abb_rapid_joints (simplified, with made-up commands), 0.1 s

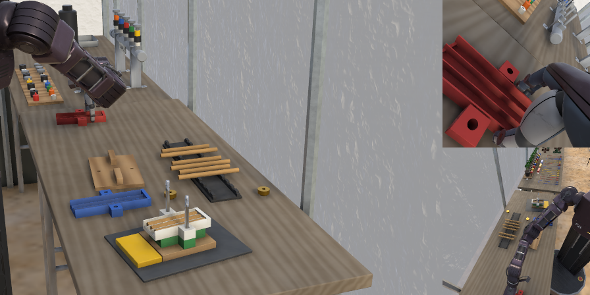R joints 48 13 -49 63 42 -55 0, 613 -21 16, 0 0 -100, 83 55 0, 53, tips 14 11 105, 19 77 107, 5 75 105, -8 34 52, -17 33 47. Torso joints 707. Base. Camera -1231 -935 676, 90 24 -35, 26 -96 2
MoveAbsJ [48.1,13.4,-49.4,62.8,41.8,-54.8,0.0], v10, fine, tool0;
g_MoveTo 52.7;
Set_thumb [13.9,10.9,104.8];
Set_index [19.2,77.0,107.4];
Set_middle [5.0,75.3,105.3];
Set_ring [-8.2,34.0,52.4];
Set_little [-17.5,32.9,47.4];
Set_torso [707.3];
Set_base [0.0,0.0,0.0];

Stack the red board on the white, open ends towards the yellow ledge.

MoveAbsJ [48.9,14.1,-49.0,65.6,41.8,-57.4,1.3], v150, fine, tool0;
g_MoveTo 37.7;
Set_thumb [14.5,37.3,98.6];
Set_index [18.5,68.1,108.1];
Set_middle [5.0,54.2,101.3];
Set_ring [-8.2,34.1,51.0];
Set_little [-17.0,32.9,45.4];
Set_base [-0.2,-0.1,0.0];
